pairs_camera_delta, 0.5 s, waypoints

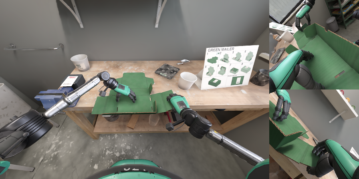R 220 90 551, 8 22 97, -23 -94 23, 44, tips 16 15 125, 21 74 125, 4 74 126, -12 75 122, -28 77 110. L -62 77 609, 2 69 72, -100 -2 5, 96, tips 16 9 123, 21 -106 124, 3 -107 125, -13 -107 122, -28 -104 102. Base. Head 0 43. Camera 504, 0 -70 -71

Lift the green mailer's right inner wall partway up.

R: position x=-22 y=-27 z=-25 rotation rx=-7.6 ry=-3.0 rz=-20.9 grip=-19 thumb thumb_x=+0 thumb_y=+14 thumb_z=-2 index index_x=+0 index_y=-6 index_z=-1 middle middle_x=+0 middle_y=-4 middle_z=-1 ring ring_x=+0 ring_y=-1 ring_z=-1 little little_x=+0 little_y=-6 little_z=+0 | L: position x=-1 y=+11 z=+9 rotation rx=-0.8 ry=-1.7 rz=+1.5 thumb thumb_x=+0 thumb_y=-1 thumb_z=+0 index index_x=+0 index_y=+0 index_z=+0 middle middle_x=-1 middle_y=-5 middle_z=+1 | base forward=+0 left=+0 turn_left=+0.0
